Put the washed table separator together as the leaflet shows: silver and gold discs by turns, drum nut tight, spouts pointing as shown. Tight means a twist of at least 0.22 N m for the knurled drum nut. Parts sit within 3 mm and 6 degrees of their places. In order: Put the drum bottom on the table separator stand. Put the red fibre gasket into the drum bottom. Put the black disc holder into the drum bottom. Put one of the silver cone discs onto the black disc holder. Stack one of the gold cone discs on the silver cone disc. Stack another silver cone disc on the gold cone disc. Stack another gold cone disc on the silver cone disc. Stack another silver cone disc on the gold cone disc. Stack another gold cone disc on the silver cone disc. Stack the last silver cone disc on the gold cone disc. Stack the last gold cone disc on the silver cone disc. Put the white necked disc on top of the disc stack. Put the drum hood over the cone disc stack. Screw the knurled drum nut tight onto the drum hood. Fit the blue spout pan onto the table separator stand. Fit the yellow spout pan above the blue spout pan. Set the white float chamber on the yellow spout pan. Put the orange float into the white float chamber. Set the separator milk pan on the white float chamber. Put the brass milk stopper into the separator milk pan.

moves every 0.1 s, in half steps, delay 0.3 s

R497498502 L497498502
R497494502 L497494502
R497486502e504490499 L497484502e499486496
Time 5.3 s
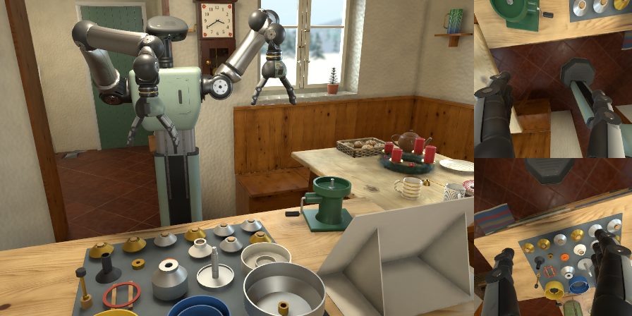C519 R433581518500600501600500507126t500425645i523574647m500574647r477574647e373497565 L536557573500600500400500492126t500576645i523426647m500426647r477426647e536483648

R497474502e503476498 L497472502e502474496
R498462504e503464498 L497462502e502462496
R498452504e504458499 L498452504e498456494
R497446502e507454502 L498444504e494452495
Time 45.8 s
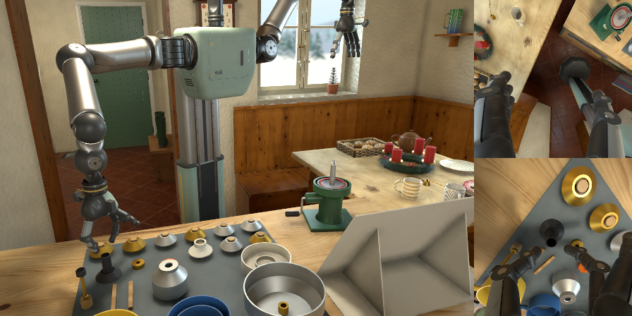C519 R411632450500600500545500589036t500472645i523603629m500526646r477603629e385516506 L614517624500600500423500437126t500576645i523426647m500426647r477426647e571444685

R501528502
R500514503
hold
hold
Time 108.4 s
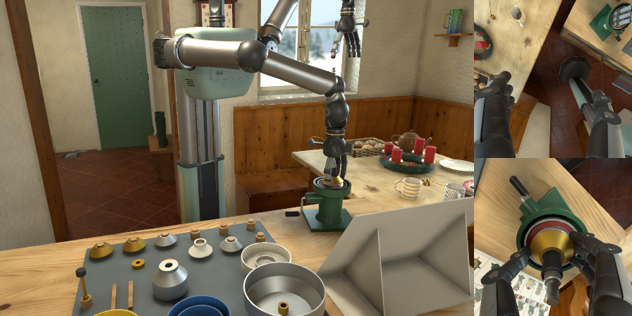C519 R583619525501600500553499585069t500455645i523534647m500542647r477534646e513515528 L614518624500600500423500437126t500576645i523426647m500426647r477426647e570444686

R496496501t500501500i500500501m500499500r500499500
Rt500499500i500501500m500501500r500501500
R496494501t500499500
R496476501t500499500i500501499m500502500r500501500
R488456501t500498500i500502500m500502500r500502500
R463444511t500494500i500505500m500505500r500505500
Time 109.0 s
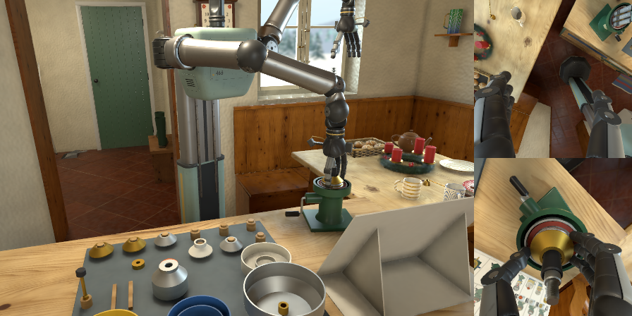C519 R583618525501600500553499585070t500454645i523535647m500542647r477535647e513515528 L614518624500600500423500437126t500576645i523426647m500426647r477426647e570444686

R435446520t500493500i500511500m500507500r500511500
R411468526t500495500i500512500m500505500r500512500
R395496528501498502500t500498500e439482438
R392516530t500501500
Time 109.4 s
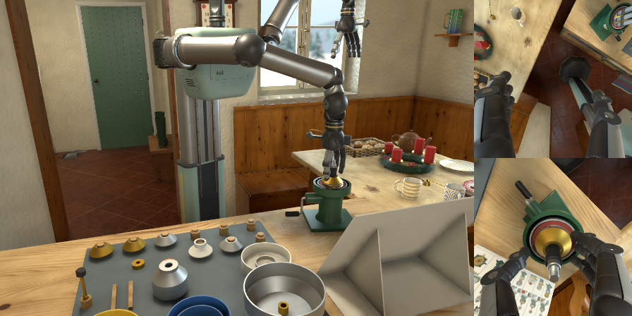C519 R580611526501600500554499584075t500452645i523537647m500544647r477537647e509509523 L615518624499600500423500437126t500576645i523426647m500426647r477426647e570444686

R396526530
R396534520
R395536505t500501500
R395538488
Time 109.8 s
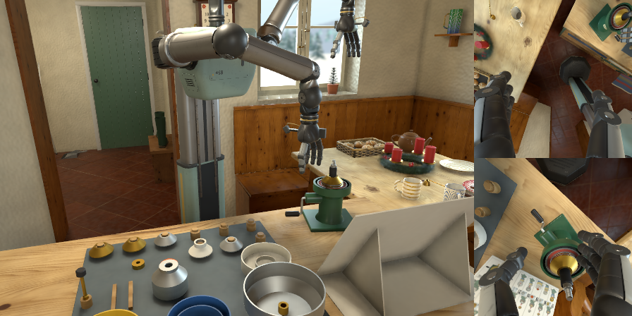C519 R559608532502600500553499585084t500448645i523548647m500549647r477548647e495504508 L614517624500600500423500437126t500576645i523426647m500426647r477426647e571444686

R400536472e429512461
R406536451
R414536438
R424534428
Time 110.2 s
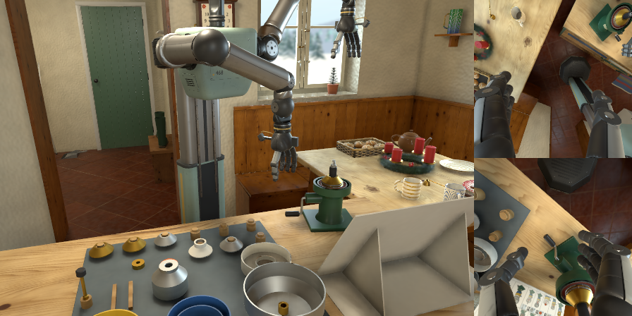C519 R537616533501600500553499585082t500449645i523548647m500549647r477548647e481509498 L614518624499600500423500436126t500576645i523426647m500426647r477426647e571444686

R436528418
R440528410e431504483
R445528409e440502488
R449526408e438518492
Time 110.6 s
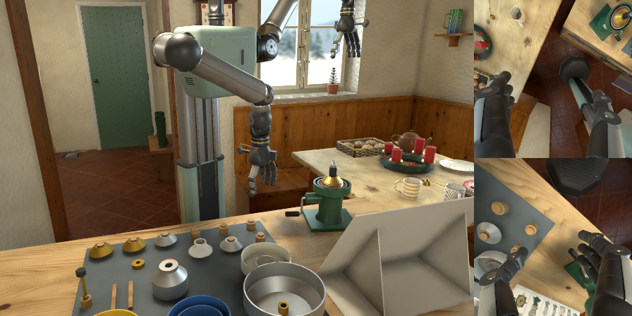C519 R519624520501600501553499585082t500449645i523548647m500549647r477549647e463512491 L614518624500600500423500437126t500576645i523426647m500426647r477426647e571444686

R450528410500500500500e441526495
R445532413501500502500
R450534420
R461532439e476524501
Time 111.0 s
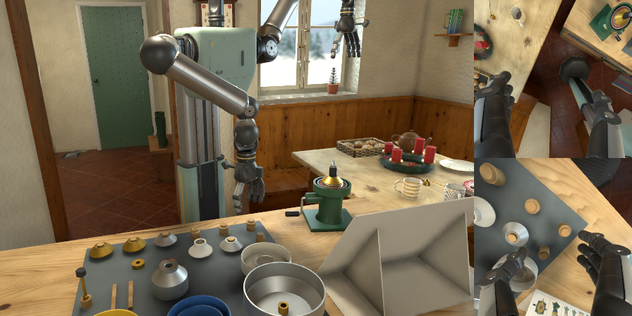C519 R507630500501600501553499585082t500449645i523548647m500549647r477549647e447514488 L614518624500600500423500436126t500576645i523426647m500426647r477426647e571444686

R472526461e477530503
R482516481
R489508493
hold
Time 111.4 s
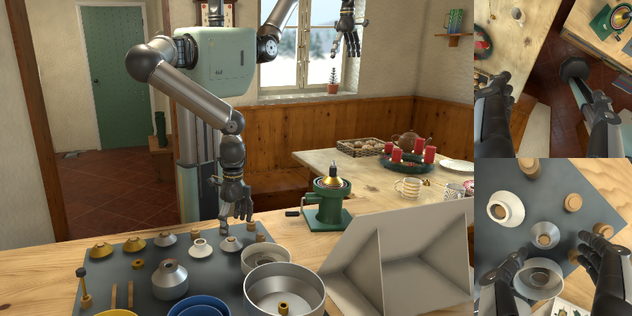C519 R497638483500600502553498585082t500449645i523548647m500549647r477549647e439518488 L614518624500600500423500437126t500576645i523426647m500426647r477426647e571444686

hold
hold
hold
hold
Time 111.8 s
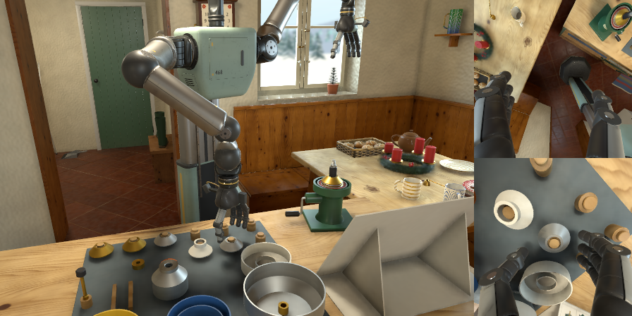C519 R494641480500600501553499585082t500449645i523548647m500549647r477549647e437521488 L614518624500600500423500437126t500576645i523426647m500426647r477426647e571444686

hold
hold
R502500503
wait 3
R501518504502502499500
